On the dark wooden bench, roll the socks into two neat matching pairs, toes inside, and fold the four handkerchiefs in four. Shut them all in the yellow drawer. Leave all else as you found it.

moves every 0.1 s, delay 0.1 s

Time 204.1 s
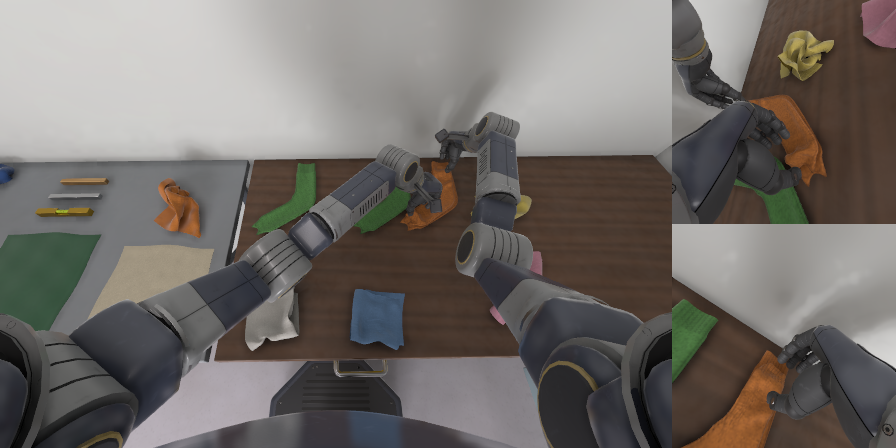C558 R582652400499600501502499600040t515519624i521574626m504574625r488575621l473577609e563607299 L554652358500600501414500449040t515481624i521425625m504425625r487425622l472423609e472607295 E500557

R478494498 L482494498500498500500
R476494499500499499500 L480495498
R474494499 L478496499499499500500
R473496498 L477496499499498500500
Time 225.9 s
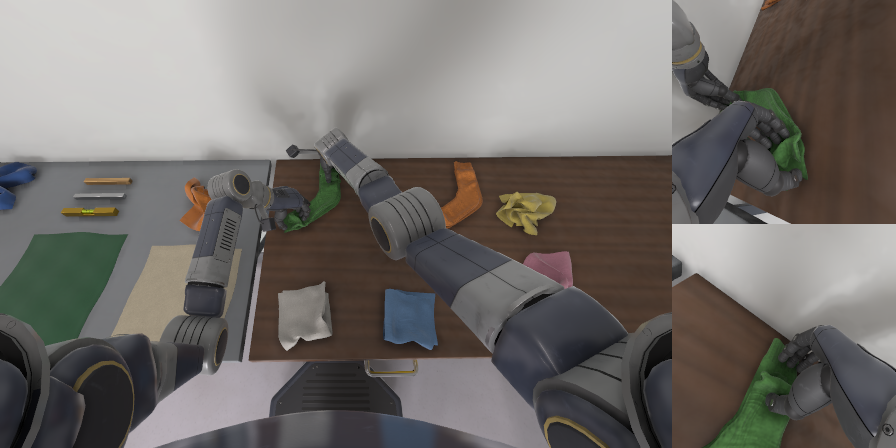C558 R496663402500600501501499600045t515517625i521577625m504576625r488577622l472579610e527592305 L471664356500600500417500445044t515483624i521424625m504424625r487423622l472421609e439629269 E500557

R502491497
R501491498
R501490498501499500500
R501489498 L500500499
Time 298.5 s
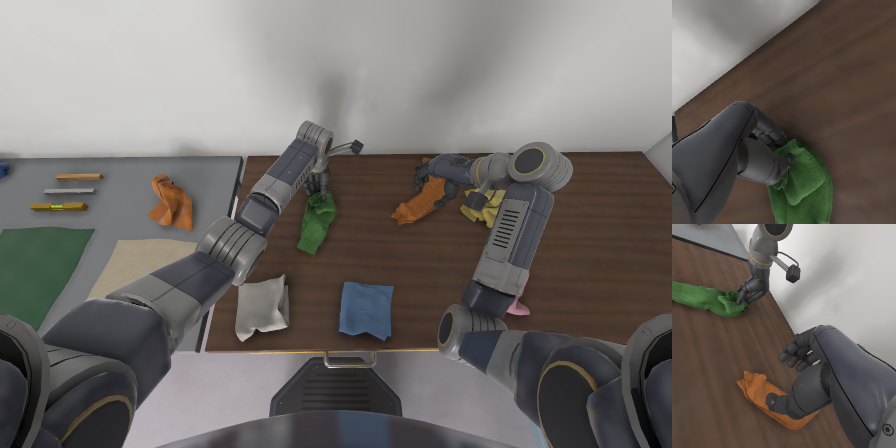C558 R555626351490599512436485575045t515517625i521577625m504577625r488577622l472579610e559626271 L492661378506593464514463408002t515461623i519443625m503444625r487449622l472447609e456603302 E500557

Lt505465481i501523490
hold
hold
Lt505464480m500513494r500501500
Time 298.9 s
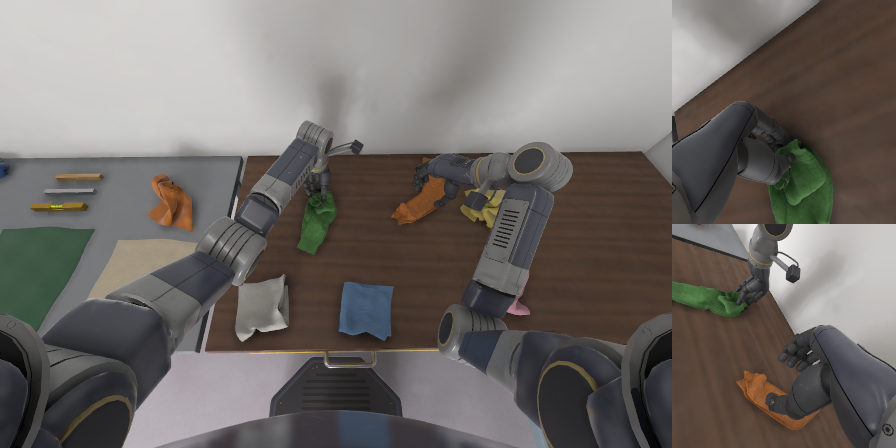C558 R555626351490599512436485575045t515517625i521577625m504577625r488577622l472579610e559626271 L492661378506593464514463408002t516461623i520443626m504445626r487451622l472449610e456603302 E500557

hold
Li500523489l501501500
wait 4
L499497499502500500500
L499495499503501500500
L499495498504501501500
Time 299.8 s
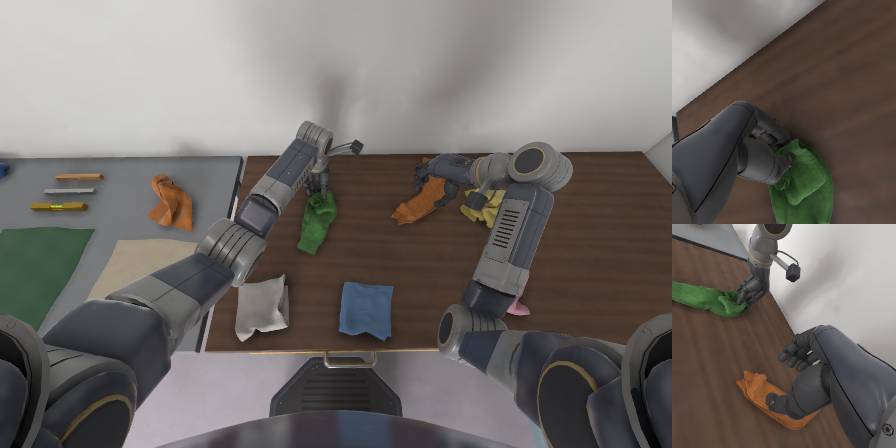C558 R555626351490599512436485575045t515517625i521577625m504577625r488577622l472579610e559626271 L492660378506594466514465407002t516461623i521443626m504445626r487451622l473449609e456604301 E500557

L499495499505500501500
L499494499505500501500
L499493499506501501500
L499492500507501501500
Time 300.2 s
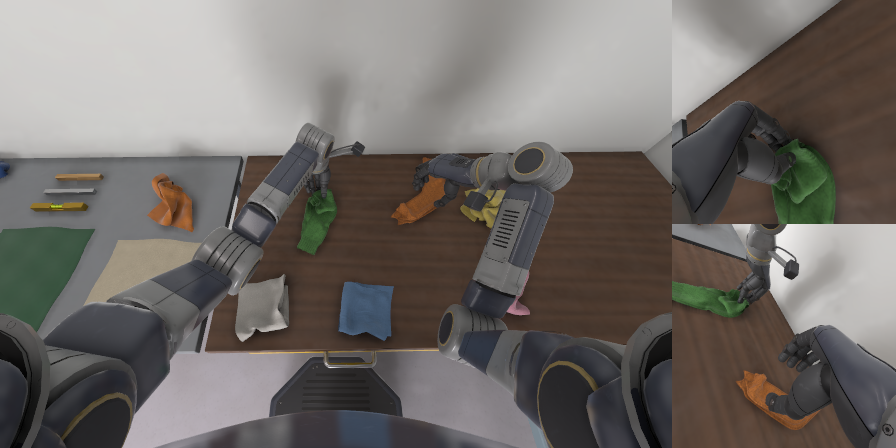C558 R555626351490599512436485575045t515517625i521577625m504577625r488577622l472579610e559626271 L492658378504596474513473405002t516461623i521443626m504445626r487451622l473449609e454608298 E500557

L500492499508501501500
L500491499509501501500i498524489
L499492498510501501500
L499492498510501501500r500501499
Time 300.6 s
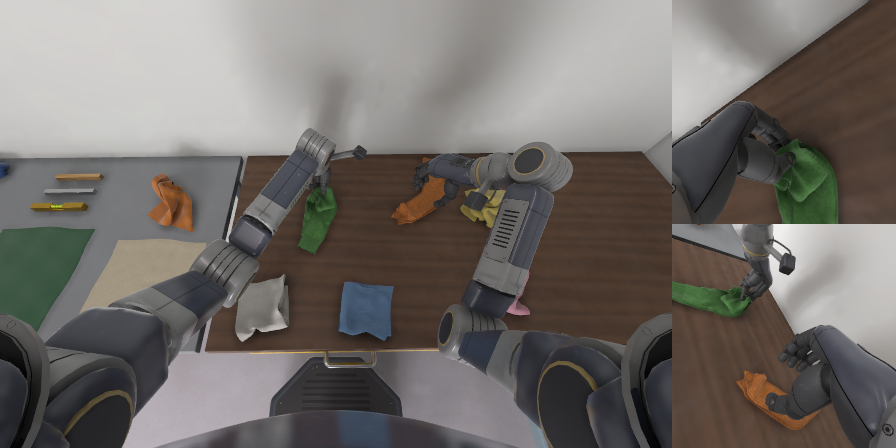C558 R555626351490599512436485575045t515517625i521577625m504577625r488577622l472579610e559626271 L492654379502599487512487402002t516461623i522443626m504445626r487451622l473449609e451612294 E500557

L500492497510501502500t504464480
L500492497511501502500
L499492497511500501500e492508489
L499493497510500501500
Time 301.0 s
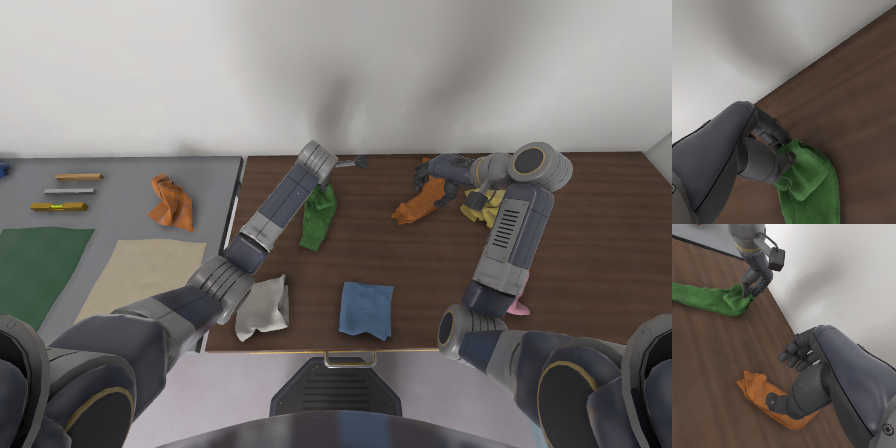C558 R555626351490599512436485575045t515517625i521577625m504577625r488577622l472579610e559626271 L491651379500600503511503401002t516460623i522443626m504444626r487452621l473449609e448617288 E500557

L500494498510501501500m501514493l500501500
L499495498509501501500
L499496498508500501500
L500496498508500501500
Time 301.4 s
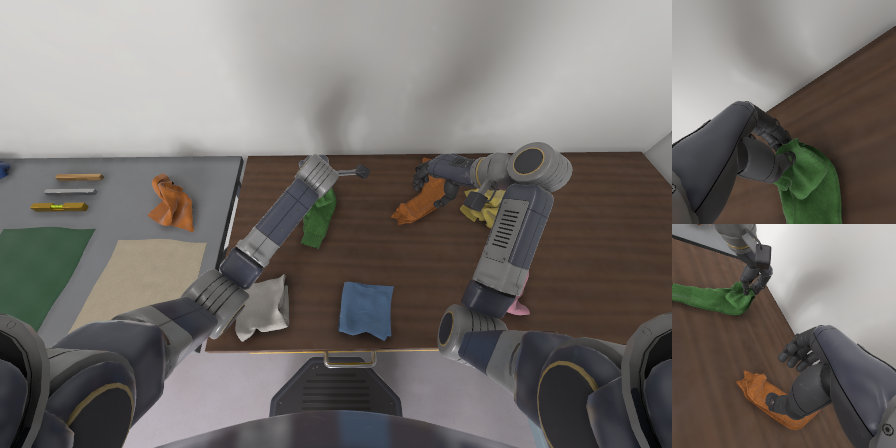C558 R555626351490599512436485575045t515517625i521577625m504577625r488577622l472579610e559626271 L491649379498599517511517402001t517460623i522442626m504444626r487452621l473450609e447620283 E500557

L500496498507500501500
L499498498505500501500
L499498498505501501500
L500498498505501500500
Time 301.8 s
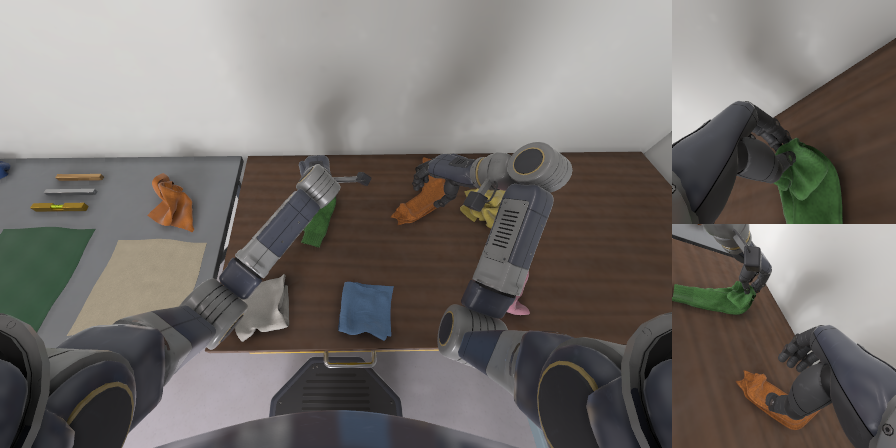C558 R555626351490599512436485575045t515517625i521577625m504577625r488577622l472579610e559626271 L491648379497597526510526404001t517460623i522442626m504444626r487452621l473450609e446622280 E500557

L500498498504500500500
hold
hold
hold
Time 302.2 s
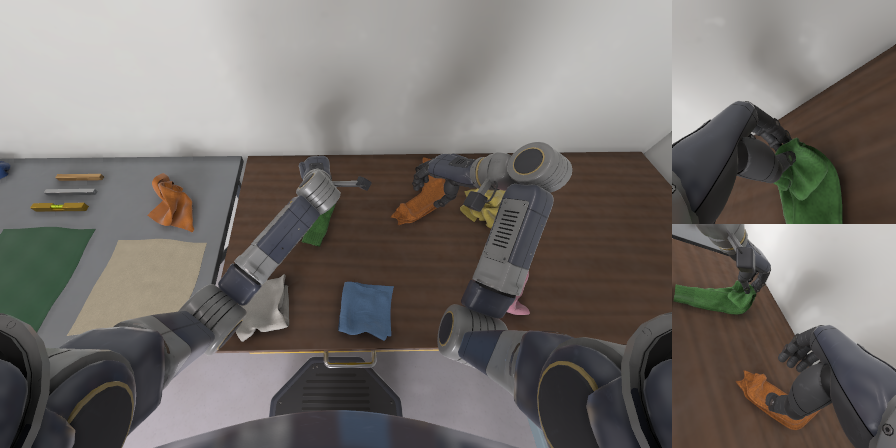C558 R555626351490599512436485575045t515517625i521577625m504577625r488577622l472579610e559626271 L491648379497596529510529405001t517460623i522442626m504444626r487452621l473450609e446623279 E500557

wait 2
L499499499502500500500
L499499499504500500500
L500500498504501500500
L500500498505501501500
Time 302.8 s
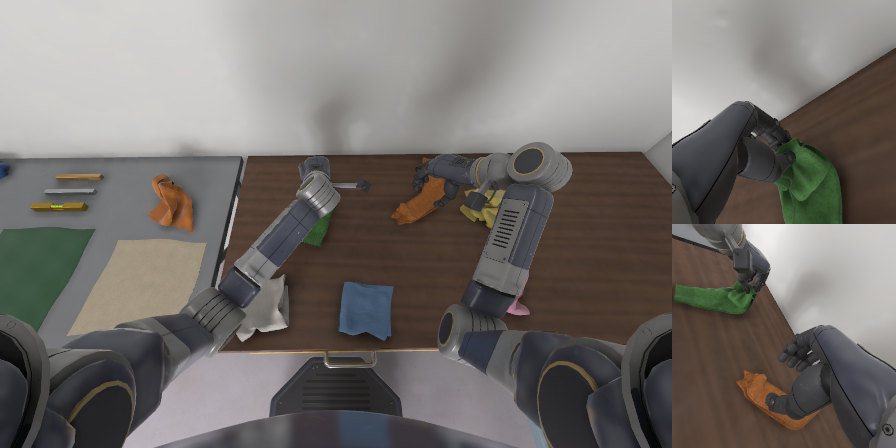C558 R555626351490599512436485575045t515517625i521577625m504577625r488577622l472579610e559626271 L491648379497594533509533406001t517459623i522442626m504444626r487452621l473450609e445624277 E500557

L499500498506500501500
L499500498506500500500
L499500498507501500500
L500500498508501501500
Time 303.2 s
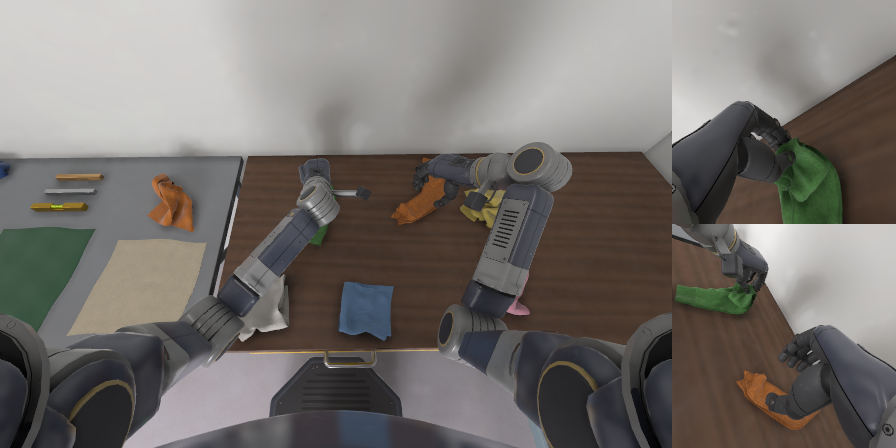C558 R555626351490599512436485575045t515517625i521577625m504577625r488577622l472579610e559626271 L491648379496591542508542410001t517459623i522442626m504444626r487452621l473450609e445625273 E500557

L500500498508500501500i497526488
L499501498509501501500
L499501497510501500500
L499502497511501500500r500501500
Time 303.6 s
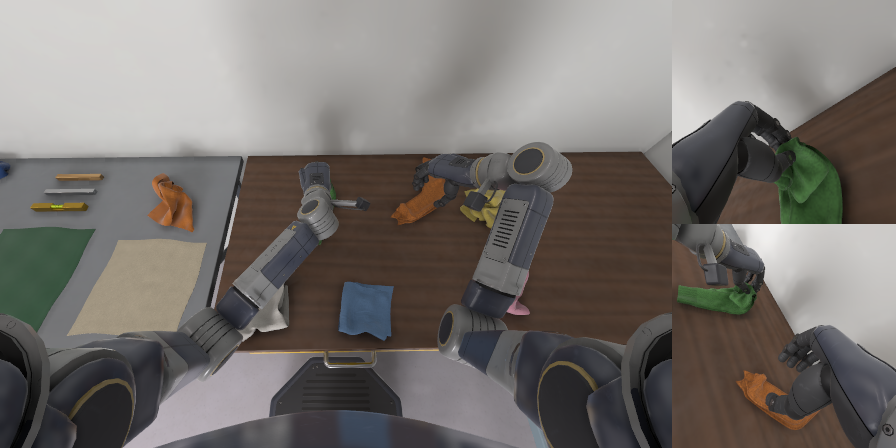C558 R555626351490599512436485575045t515517625i521577625m504577625r488577622l472579610e559626271 L491648379496584554507554416001t517459623i523442627m504444627r487452621l473450609e444627268 E500557

L500502497511501501500
L500502497511501501500
L499502497512501501500
L499502497512501501500
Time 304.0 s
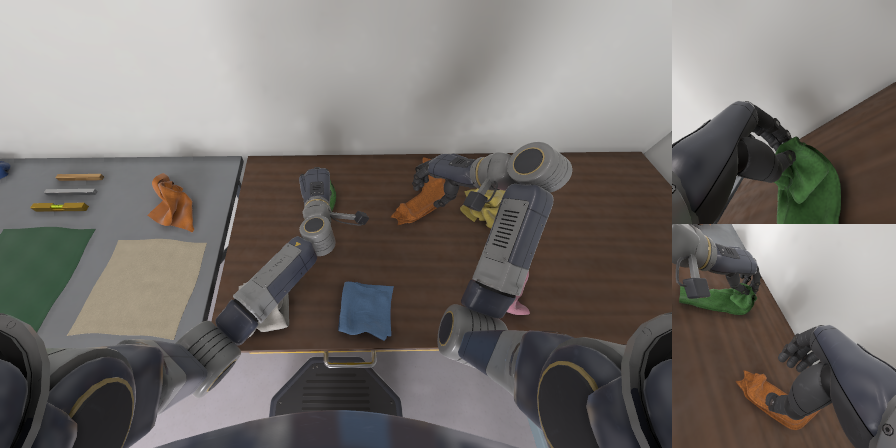C558 R555626351490599512436485575045t515517625i521577625m504577625r488577622l472579610e559626271 L491649378496574568505568426001t517458623i523441627m504444627r487453621l473450609e444629263 E500557

L499502497510501501500
L499502497508501501500t503466481
L499503495506501500500
L499503493505502500500
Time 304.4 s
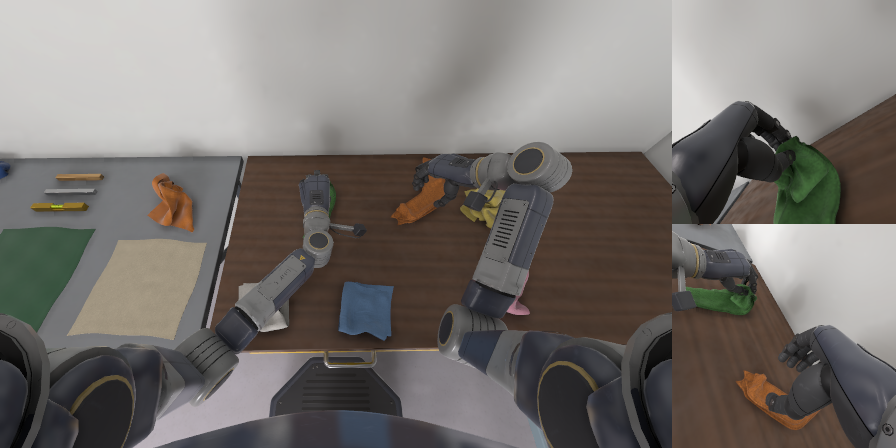C557 R555626351490599512436485575045t515517625i521577625m504577625r488577622l472579610e559626271 L491650377497565576503576435001t517458623i523441627m504443627r487453621l473450609e443629260 E500557

L499503492504502500500
L499504491503501500500
L499505491502501500500
L499504492502501500500
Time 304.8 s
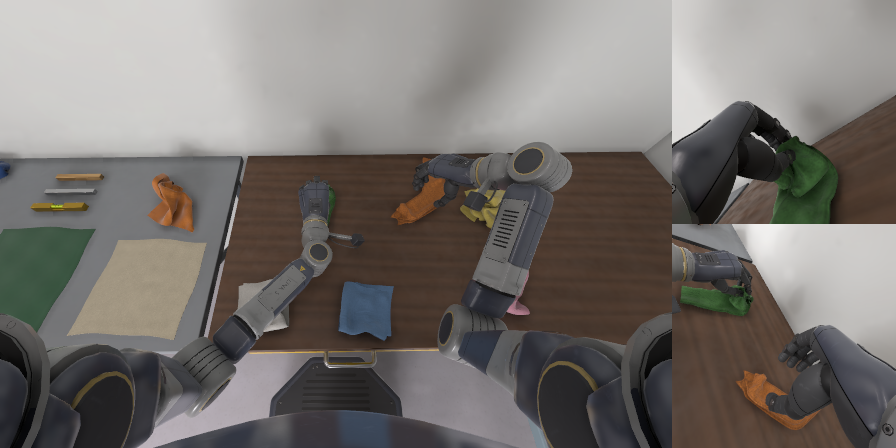C557 R555626351490599512436485575045t515517625i521577625m504577625r488577622l472579610e559626271 L491652374498561579501579439001t517458623i523441627m504443627r487453621l473450609e443630257 E500557

L499503492502501500500
L499503492502501500500
L499502493502501500500
L500503494
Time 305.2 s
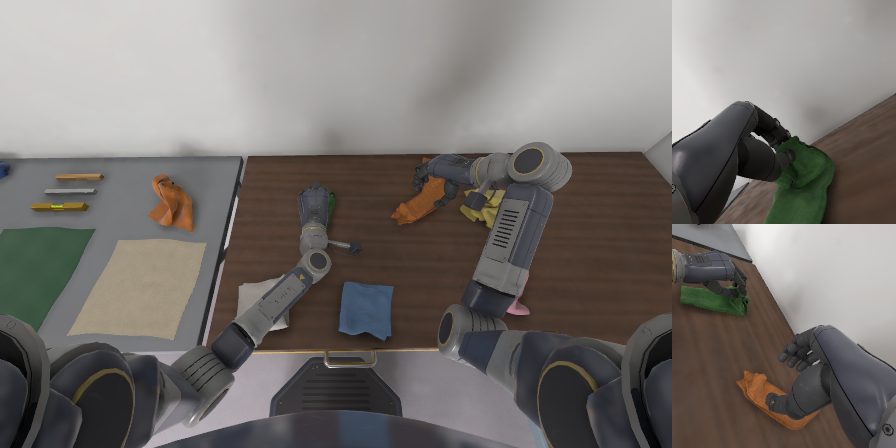C557 R555626351490599512436485575045t515517625i521577625m504577625r488577622l472579610e559626271 L491653371500559581500581441001t517458623i523441627m504443627r487453621l473450609e442631254 E500557

L500501497501500500500
hold
L499499499
hold
hold
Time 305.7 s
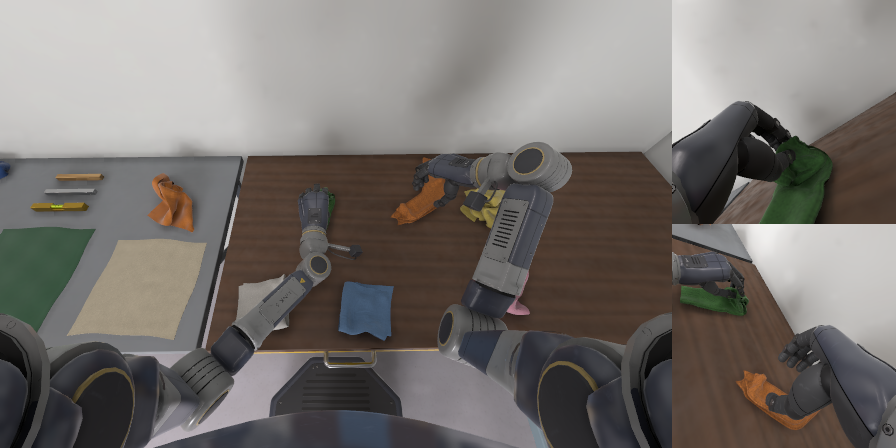C557 R555626351490599512436485575045t515517625i521577625m504577625r488577622l472579610e559626271 L491654370500558581500581442001t517458623i523441627m504443627r487453621l473450609e442631253 E500557

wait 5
L499500498500501500500
L499500497
L499501495
L499502494499501500500
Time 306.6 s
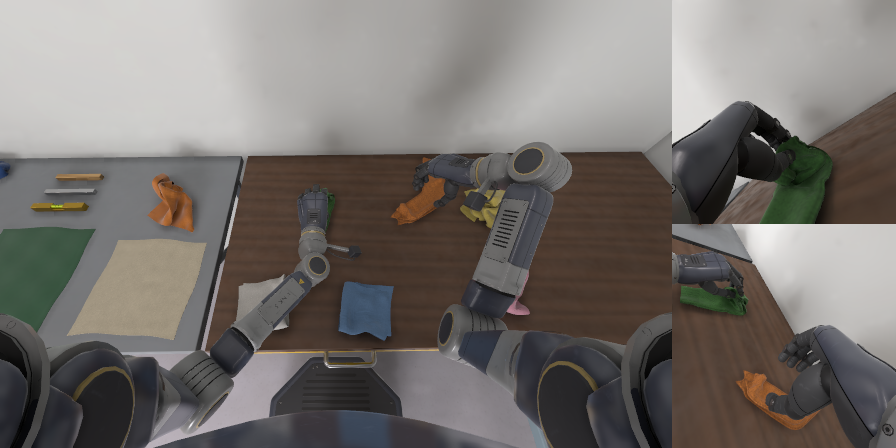C557 R555626351490599512436485575045t515517625i521577625m504577625r488577622l472579610e559626271 L491654370500558581500581442001t517458623i523441627m504443627r487453621l473450609e442631252 E500557

L499502493
L498502492499501500500
L498502491499501500500
L498503491499501500500
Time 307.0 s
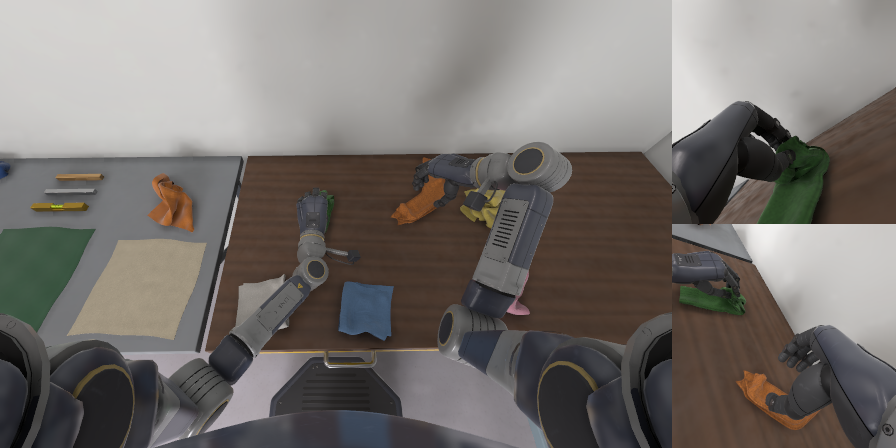C557 R555626351490599512436485575045t515517625i521577625m504577625r488577622l472579610e559626271 L490655367501560580499580440001t517458623i523441627m504443627r487453621l473450609e443631247 E500557

L498503491499502500500
L498502492498502500500
L498502493
L499502494
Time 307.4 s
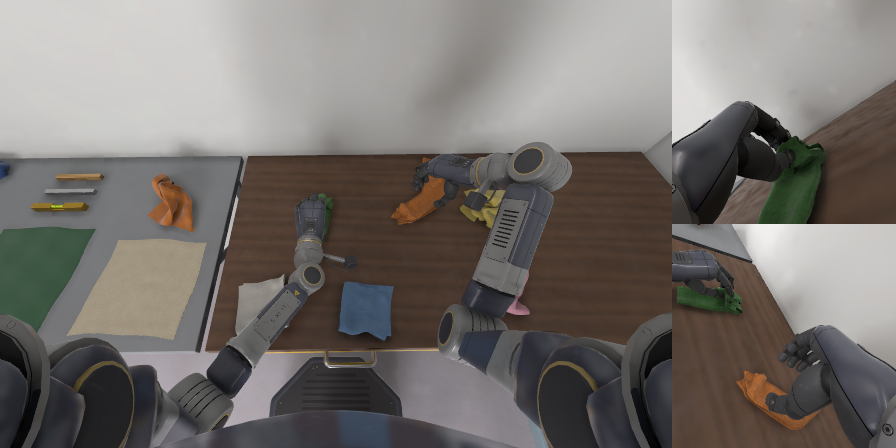C557 R555626351490599512436485575045t515517625i521577625m504577625r488577622l472579610e559626271 L490656364503562579497579438001t518458623i523441627m504443627r487453621l473450609e444631243 E500557

L499501494500501500500
L499501495499501500500
hold
hold
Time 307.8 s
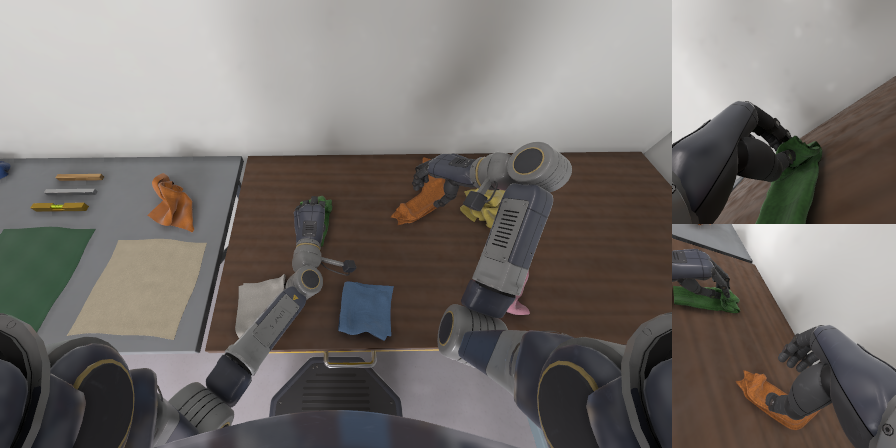C557 R555626351490599512436485575045t515517625i521577625m504577625r488577622l472579610e559626271 L489657362504562578497578438001t518458623i523441627m504443627r487453621l473450609e445631240 E500557

hold
L499499498
L499499496
L499500494
L499500493499500500500
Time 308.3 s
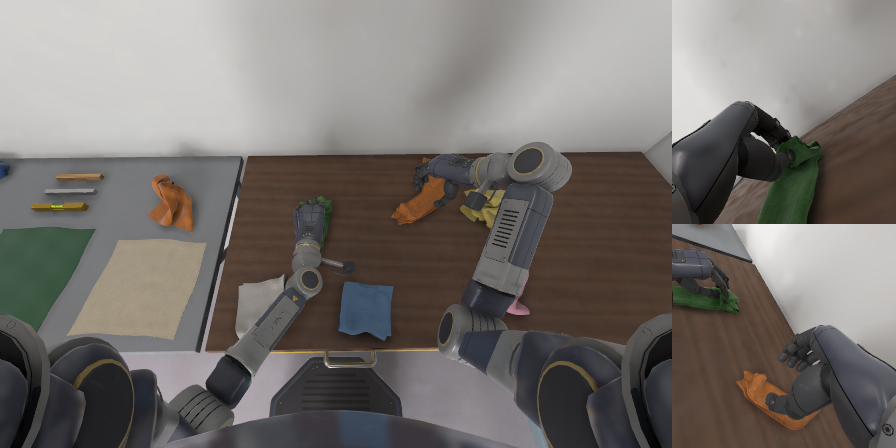C557 R555626351490599512436485575045t515517625i521577625m504577625r488577622l472579610e559626271 L489657361504562578497578438001t518458623i523441627m504443627r487453621l473450609e445631239 E500557

L499499494
L499500495
hold
hold
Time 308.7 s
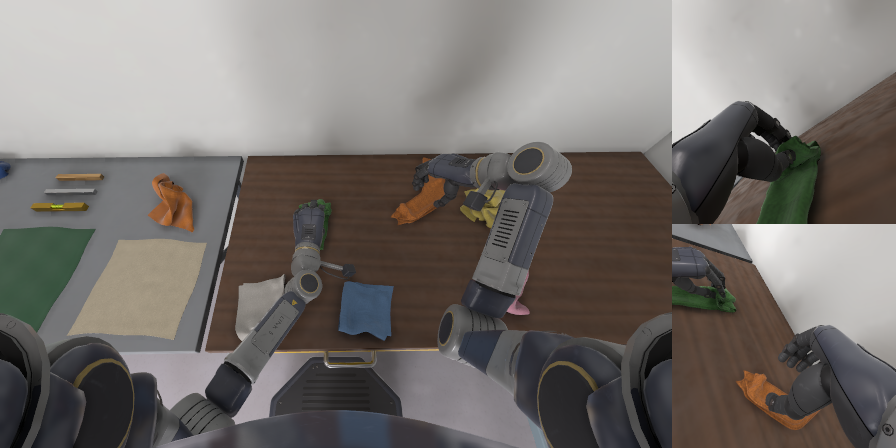C557 R555626351490599512436485575045t515517625i521577625m504577625r488577622l472579610e559626271 L489657359504563577497577437001t518458623i523441627m504443627r487453621l473450609e446631237 E500557

hold
L500499499499500499500t502470484i497525489m500513493r500499501l499499500
L500499498t500486493i498513494m500505496r500492501l498492501
L500499498499500500500t498506500i499499498m500495498r500484501l499484501
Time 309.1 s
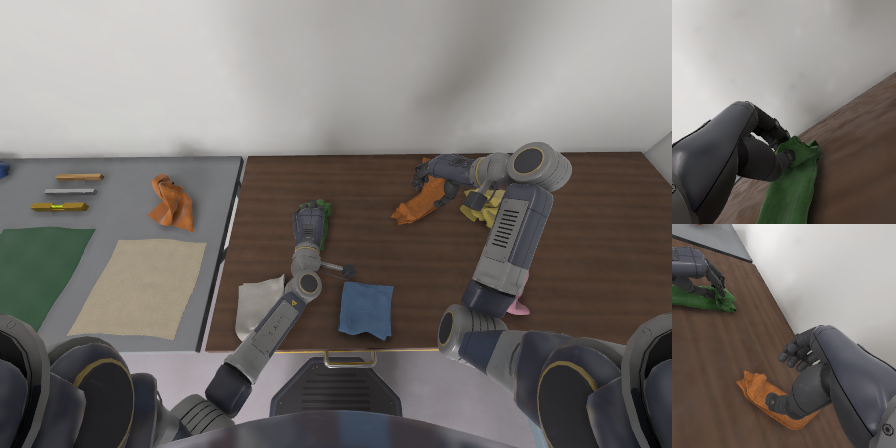C557 R555626351490599512436485575045t515517625i521577625m504577625r488577622l472579610e559626271 L489657358504564577497577436001t516458623i520440627m503443627r487450622l472448610e446631236 E500557

L500499498t499514502i501495499m501492499r499482501l500484500
L500499498499500500500t498515502i500494499m500492499r501490499l501490499
L500500498498500500500t499511502l501496499
L500500498t500503500i500498500m500498500
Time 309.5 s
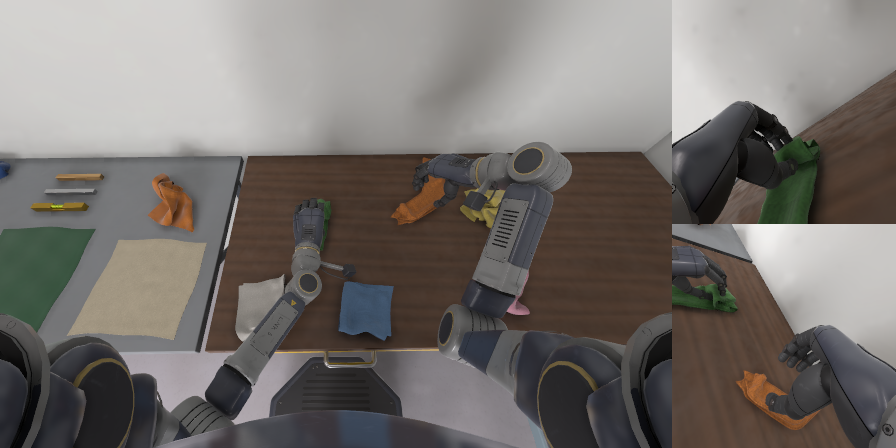C557 R555626351490599512436485575045t515517625i521577625m504577625r488577622l472579610e559626271 L489657358504566575497576434023t515473624i521435625m504434625r488435621l472433609e446631236 E500557

L500499498499500500500t500499500
Lm500501500
Lm500501500
hold
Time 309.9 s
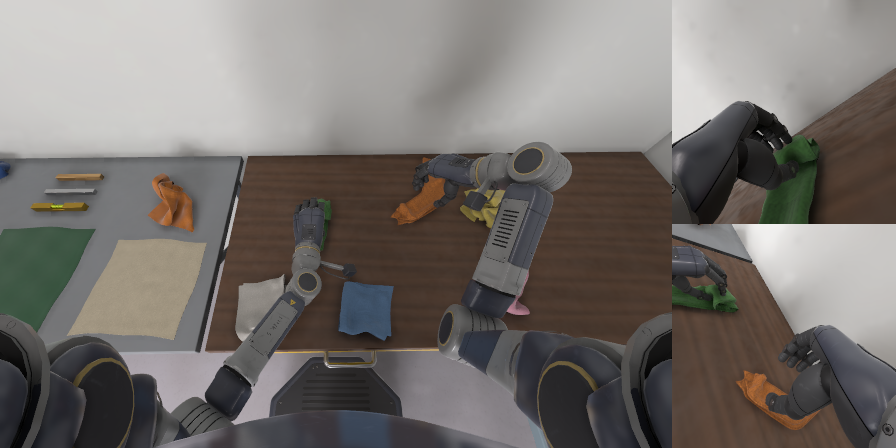C557 R555626351490599512436485575045t515517625i521577625m504577625r488577622l472579610e559626271 L489657358504566575497575434022t515472624i521434625m504435625r488435621l472432609e446631236 E500557

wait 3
L499500497
L499500495499500500500
L499500495
L499500495499500500500
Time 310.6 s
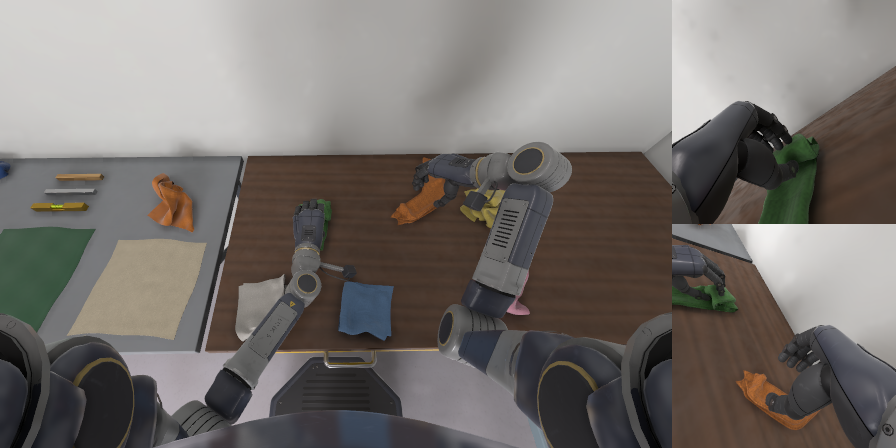C557 R555626351490599512436485575045t515517625i521577625m504577625r488577622l472579610e559626271 L489658356504567574497574433022t515472624i521434625m504435625r488435621l472432609e447631234 E500557

L499500494499500500500
L498500493499500500500
L498500493498500500500
L499500493
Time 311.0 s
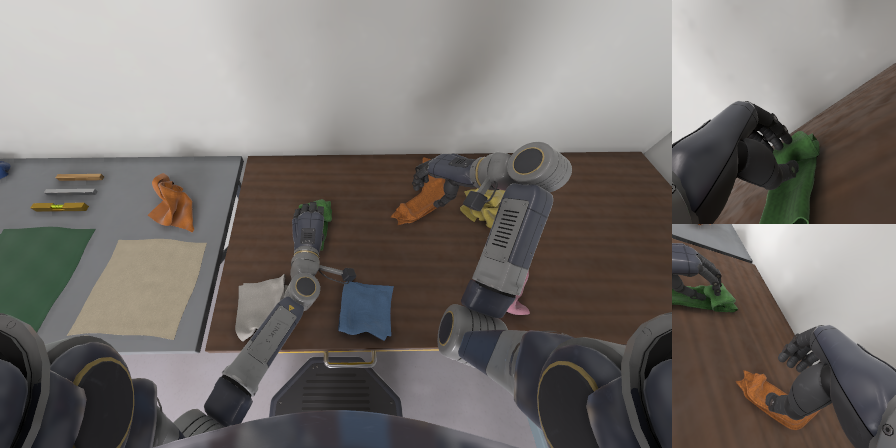C557 R555626351490599512436485575045t515517625i521577625m504577625r488577622l472579610e559626271 L488658354504569573497573431022t515472624i521434625m504435625r488435621l472432609e448630231 E500557

L500499493498500500500
L499499492498500500500
L499499492497499501500
L499497492495499501500e510498491
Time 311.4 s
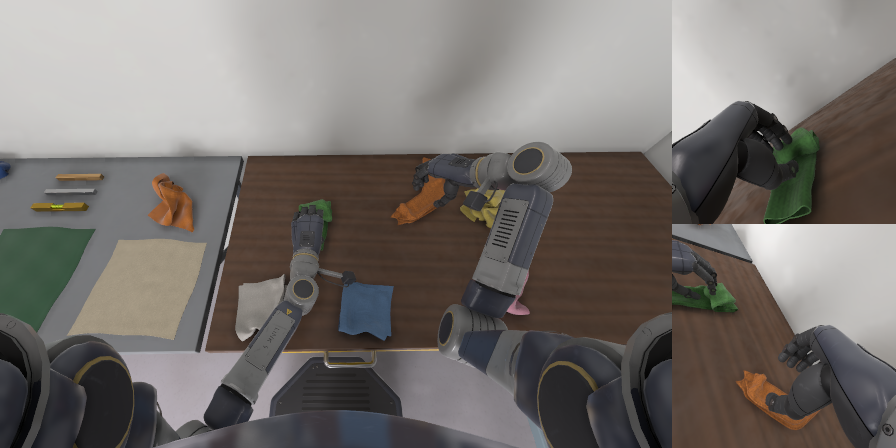C557 R555626351490599512436485575045t515517625i521577625m504577625r488577622l472579610e559626271 L488658351503571570497570429022t515472624i521434625m504435625r488435621l472432609e449630227 E500557

L500491492492498500500e513498490
L500486492491497500500
L500484494490497500500
L499485496489498500500
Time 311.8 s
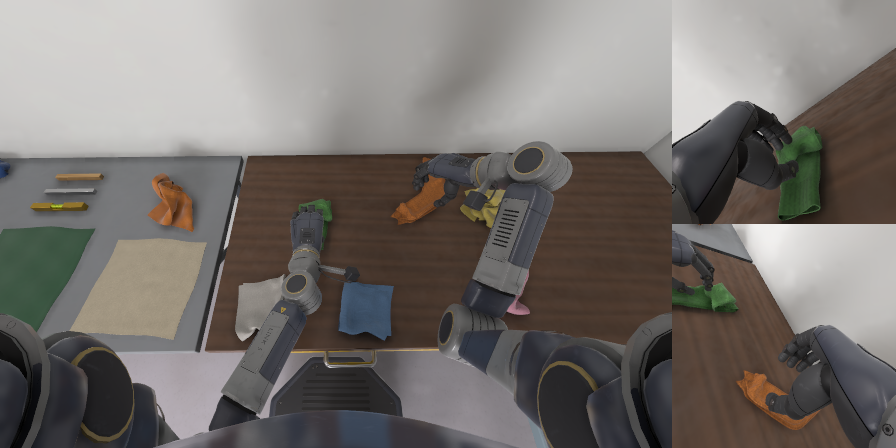C557 R555626351490599512436485575045t515517625i521577625m504577625r488577622l472579610e559626271 L488653348500580560500560420022t515472624i521434625m504435625r488435621l472432609e453629225 E500557

L499486499488499500500
L499487501486500500500
L498488503486500500500
L498489503486500500500
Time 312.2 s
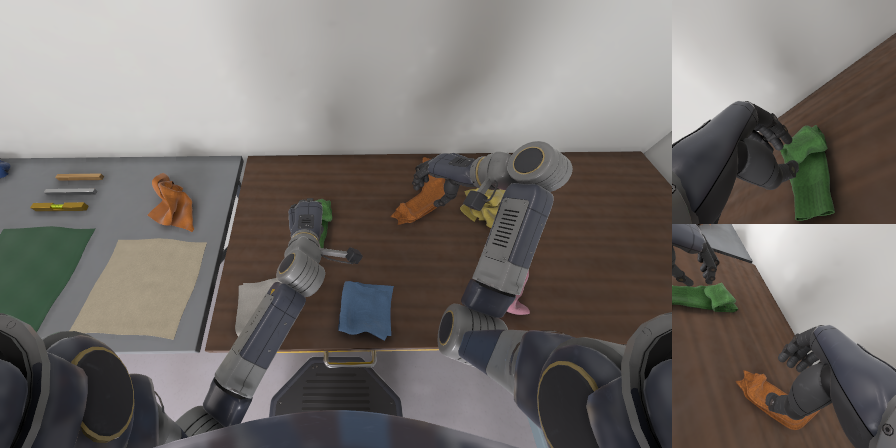C557 R555626351490599512436485575045t515517625i521577625m504577625r488577622l472579610e559626271 L488647348500590543501543410022t515472624i521434625m504435625r488435621l472432609e446631237 E500557

L497490504487500500500
L496490505487501500500
L495490506488500499500
L495491506489500499500
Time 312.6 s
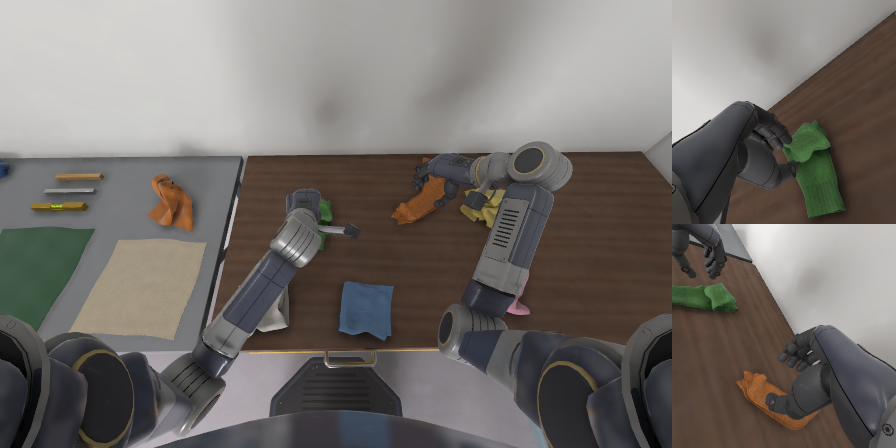C557 R555626351490599512436485575045t515517625i521577625m504577625r488577622l472579610e559626271 L486644349500597525500525403022t515472624i521434625m504435625r488435621l472432609e438630256 E500557

L495493507490500500500
L495493507491500500500
L496494507492500500500
L496494507493500500500
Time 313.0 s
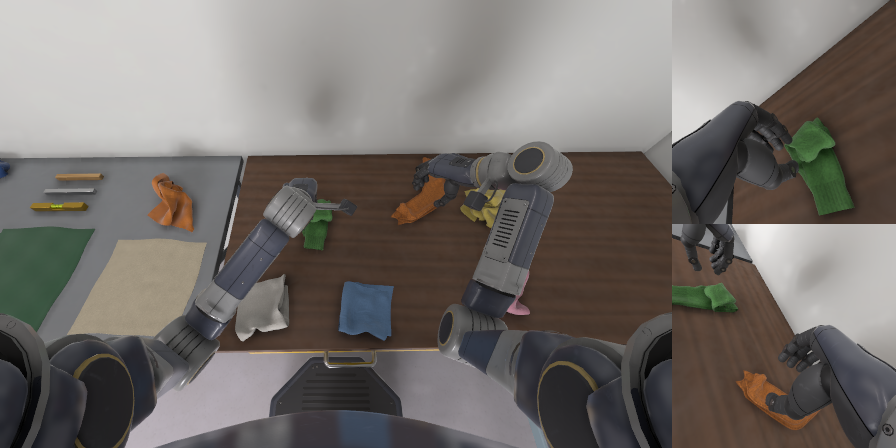C558 R555626351490599512436485575045t515517625i521577625m504577625r488577622l472579610e559626271 L484641352500599511500511401022t515472624i521434625m504435625r488435621l472432609e434626269 E500557

L496495506494500500500
L496495506495500500500
L497496505495500500500e496491517
L497496505496500500500e496491515
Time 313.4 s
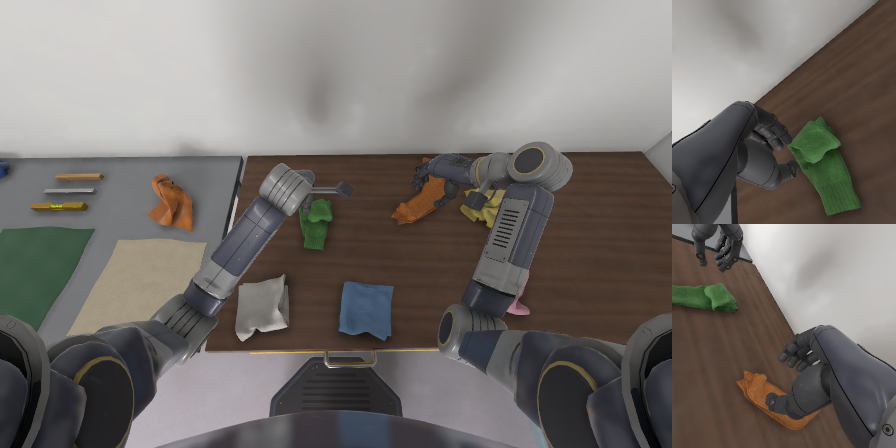C558 R555626351490599512436485575045t515517625i521577625m504577625r488577622l472579610e559626271 L483639355500600502500502400022t515472624i521434625m504435625r488435621l472432609e433622277 E500557

L498498503
L500499500499500499500
L500499499
hold
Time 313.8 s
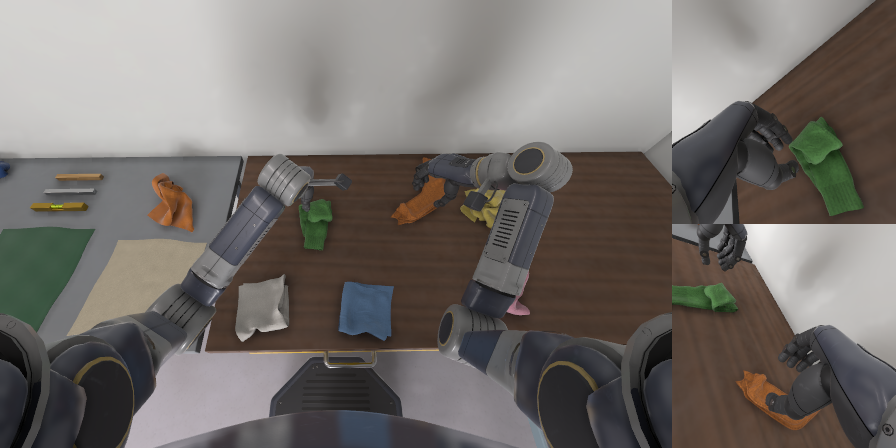C558 R555626351490599512436485575045t515517625i521577625m504577625r488577622l472579610e559626271 L483639356500600500500500400022t515472624i521434625m504435625r488435621l472432609e433621279 E500557

Lt500504500i500496500m500496500r500495500l500496500
L500502501498499500500t500513500i500488500m500487500r500488500l500487500
L501504504496499500500t500519500i500481500m500481500r500485501l500483500
L502505506495498500500r500486500l501488500
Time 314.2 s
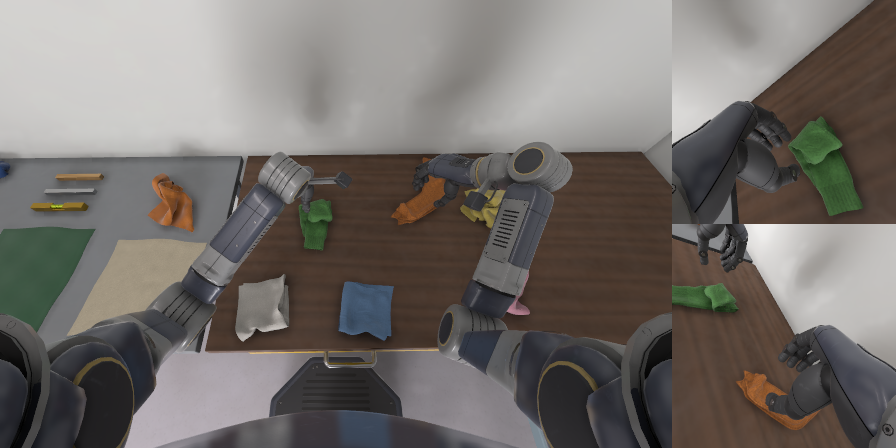C557 R555626351490599512436485575045t515517625i521577625m504577625r488577622l472579610e559626271 L483640357500600497501497400046t515483625i521422626m504422625r488423622l472420610e433620281 E500557

L503506507494498500500r500491500
L503508509492498499500i500498500l500497500
L504509511491497499500
L504509512490497499500
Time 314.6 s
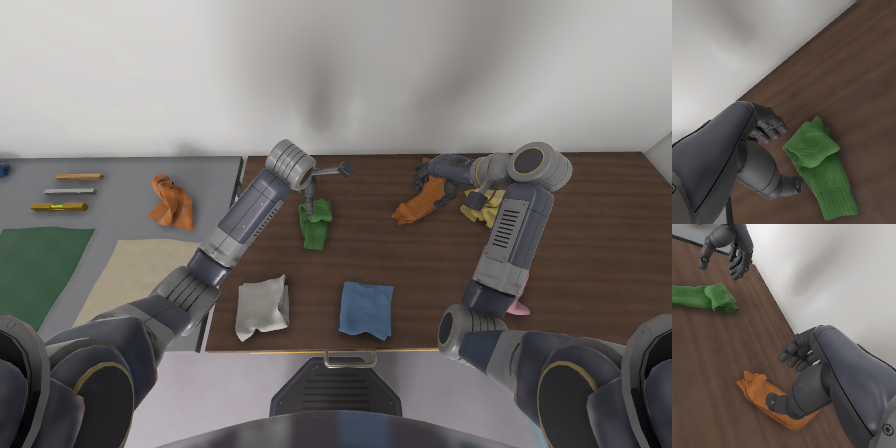C558 R555626351490599512436485575045t515517625i521577625m504577625r488577622l472579610e559626271 L485643361501599485505485401062t515492624i521415626m504415625r488415622l472413610e435616288 E500557

L504510512489497499500
L504510512489497500500
L504509511490497500500
L504508509492497499500
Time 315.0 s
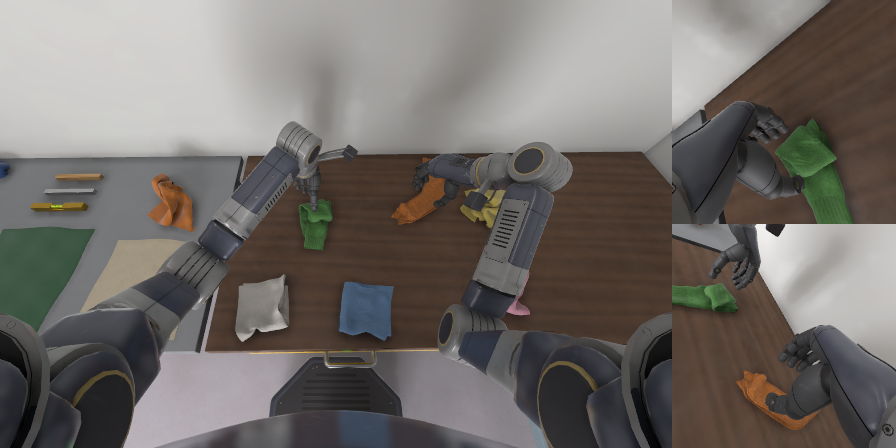C558 R555626351490599512436485575045t515517625i521577625m504577625r488577622l472579610e559626271 L487648365503595468509468406062t515492624i521415626m504415625r488415622l472413610e440609296 E500557

L503507508494498499500
L502505506495499499500
L501503504496499500500
L501502502498499500500
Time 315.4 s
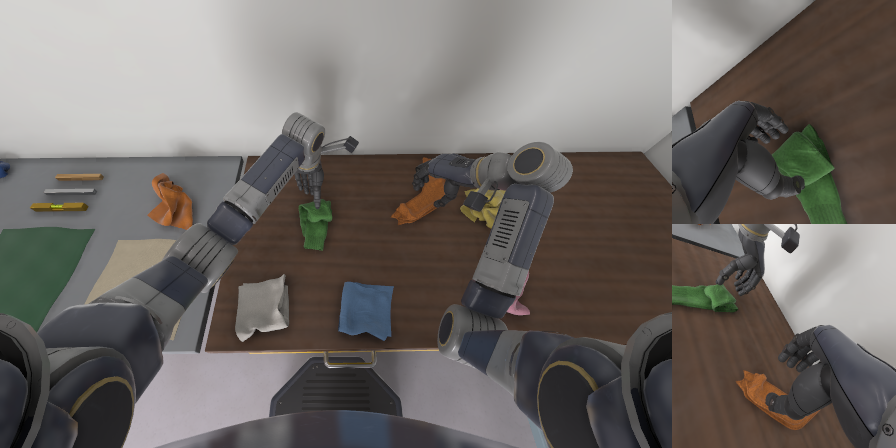C558 R555626351490599512436485575045t515517625i521577625m504577625r488577622l472579610e559626271 L488651368504592460511460409062t515492624i521415626m504415625r488415622l472413610e444605301 E500557

L500500500
hold
hold
hold
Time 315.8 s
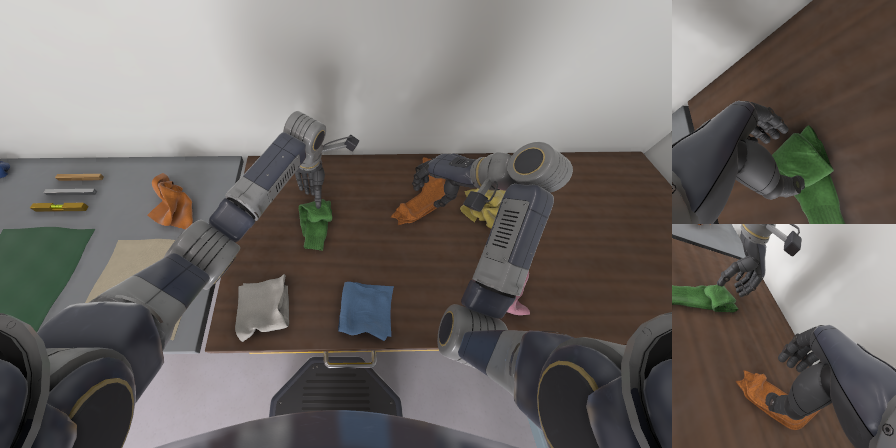C558 R555626351490599512436485575045t515517625i521577625m504577625r488577622l472579610e559626271 L488651368505591460511459409062t515492624i521415626m504415625r488415622l472413610e444605301 E500557

L499500499
L499502499
L499503498
L500504498
L500504498
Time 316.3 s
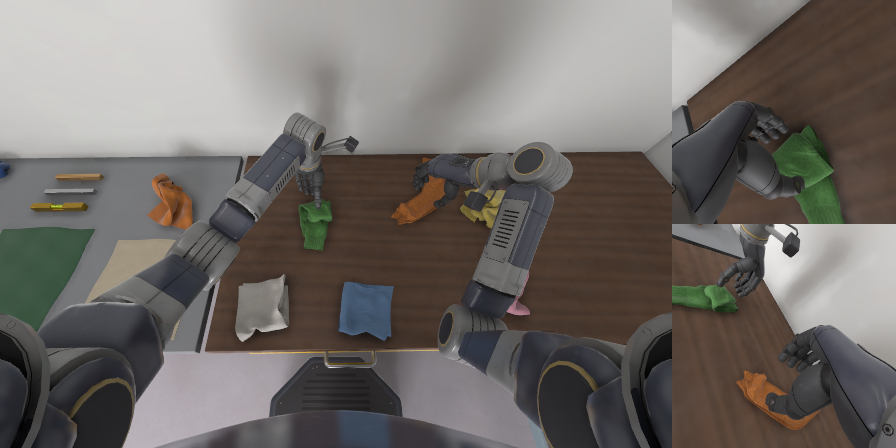C558 R555626351490599512436485575045t515517625i521577625m504577625r488577622l472579610e559626271 L488652368505591460511459409062t515492624i521415626m504415625r488415622l472413610e444605300 E500557

L500505498
L499505498
L499504498
L500504498
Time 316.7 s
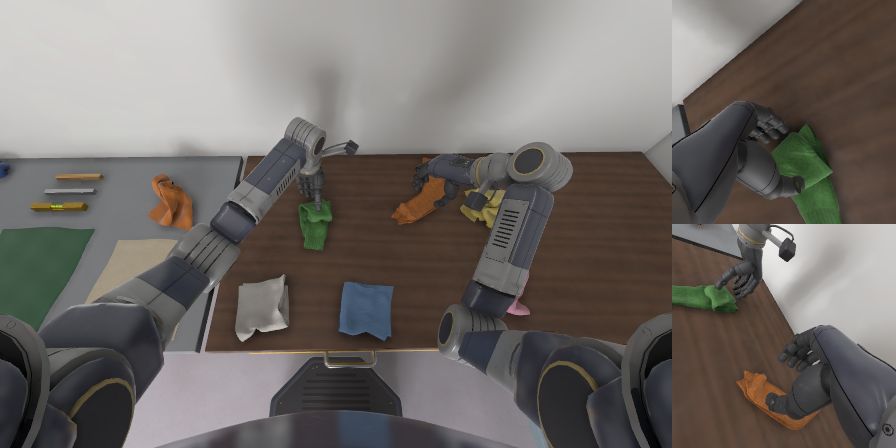C558 R555626351490599512436485575045t515517625i521577625m504577625r488577622l472579610e559626271 L488654368505591460511459409062t515492624i521415626m504415625r488415622l472413610e444606300 E500557

L500505498
L500505498
L500505498
L500505497
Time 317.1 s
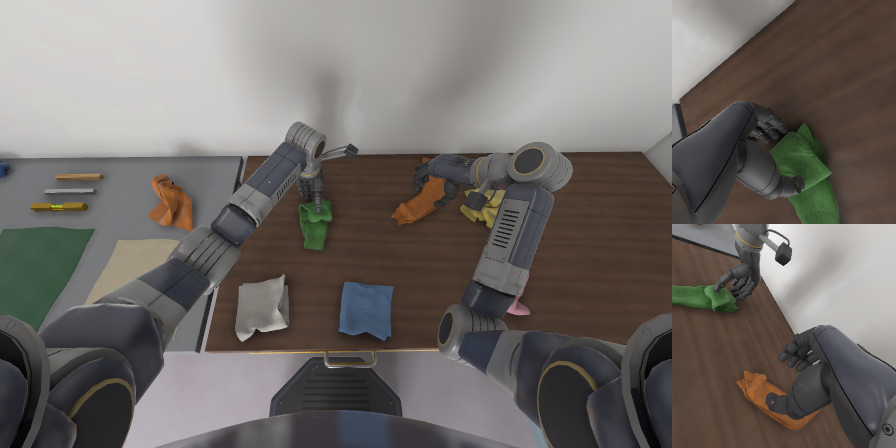C558 R555626351490599512436485575045t515517625i521577625m504577625r488577622l472579610e559626271 L488657368505591460511460409062t515492624i521415626m504415625r488415622l472413610e444607299 E500557

L500505497
L499504498
L499503499
L499502499
